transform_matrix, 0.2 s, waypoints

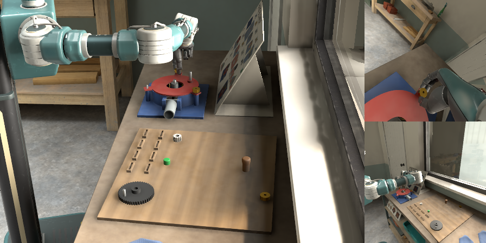R 516 89 76, -1 0 -100, 11 99 0, 17, tips 15 30 124, 24 63 125, 7 62 125, -10 41 57, -22 41 52. Base. Camera 152 -1812 906, 17 86 -47, 98 -21 -3
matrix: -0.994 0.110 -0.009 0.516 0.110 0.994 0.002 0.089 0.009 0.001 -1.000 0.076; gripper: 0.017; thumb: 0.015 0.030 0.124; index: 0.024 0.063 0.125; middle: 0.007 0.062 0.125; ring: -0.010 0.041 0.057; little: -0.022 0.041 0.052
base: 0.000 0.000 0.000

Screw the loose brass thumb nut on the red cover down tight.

matrix: -0.911 0.412 -0.009 0.515 0.412 0.911 0.006 0.089 0.011 0.001 -1.000 0.077; gripper: 0.003; thumb: 0.017 0.046 0.119; index: 0.023 0.057 0.123; middle: 0.006 0.053 0.122; little: -0.022 0.042 0.051
base: 0.000 0.000 0.001
